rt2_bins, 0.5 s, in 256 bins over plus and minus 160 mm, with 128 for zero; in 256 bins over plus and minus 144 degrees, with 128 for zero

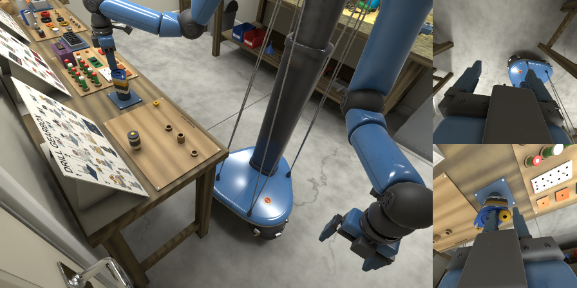R 376 -588 950, 1 0 -100, -45 -90 0, 33. L 477 404 924, 0 0 -100, 0 -100 0, 94. Base. Camera 832 242 1484, -56 -36 -75, -61 79 7

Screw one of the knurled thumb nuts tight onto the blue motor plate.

0 128 128 129 128 128 153 226 128 128 128 128 128 128 0 128 128 128
